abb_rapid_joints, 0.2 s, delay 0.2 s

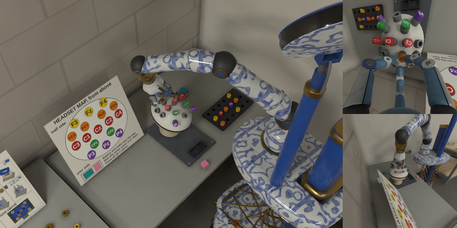R joints -37 48 -1 64 -14 83 -28, 519 264 1013, -5 -35 -94, 37 86 -34, 21, tips 0 -18 146, 16 9 146, -16 10 146. Torso joints 574. Base. Camera -400 913 2331, 49 -37 -79, -61 -79 -1
MoveAbsJ [-36.9,47.8,-0.6,63.7,-14.1,83.4,-27.8], vmax, fine, tool0;
g_MoveTo 20.8;
Set_thumb [0.0,-18.1,145.7];
Set_index [16.3,8.9,146.1];
Set_middle [-15.8,9.6,146.0];
Set_torso [574.0];
Set_base [0.0,0.0,0.0];

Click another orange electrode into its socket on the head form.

MoveAbsJ [-30.1,34.5,0.0,83.8,-14.1,72.4,-35.4], vmax, fine, tool0;
g_MoveTo 26.5;
Set_thumb [0.0,-21.6,146.7];
Set_index [18.3,10.9,146.1];
Set_middle [-17.5,10.1,146.2];
Set_base [0.0,-0.1,0.0];
